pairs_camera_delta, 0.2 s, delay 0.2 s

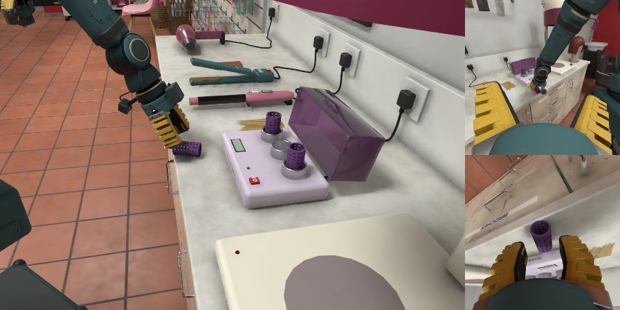R -123 -47 787, 44 79 43, 12 -53 84, 48. L -429 -329 782, 85 36 -38, -52 59 -62, 87. Camera 1304, 3 -84 -54

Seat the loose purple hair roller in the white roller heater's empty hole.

R: position x=+2 y=+26 z=+17 rotation rx=+0.1 ry=-0.1 rz=+0.0 grip=-1 | L: position x=+0 y=+0 z=+0 grip=+1
